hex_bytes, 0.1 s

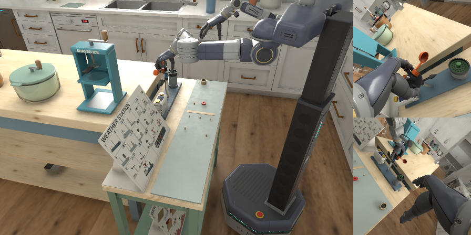R 197 587 1579, -17 99 -3, -97 -17 -20, 96, tips 15 -12 123, 21 106 124, 4 106 125, -13 107 122, -28 104 102. L -78 695 1367, 0 100 0, 98 0 -21, 49, tips 14 -15 124, 24 -80 126, 6 -79 125, -10 -42 56, -22 -42 51. Base. Camera 1705, -1 61 80, 100 2 0

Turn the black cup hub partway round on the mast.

8008008008008008000008008008008008008008008008008008008008008008007F97FD80C8077F77F4A4B8008108057FD7F3806800800800800800800800800800800800800
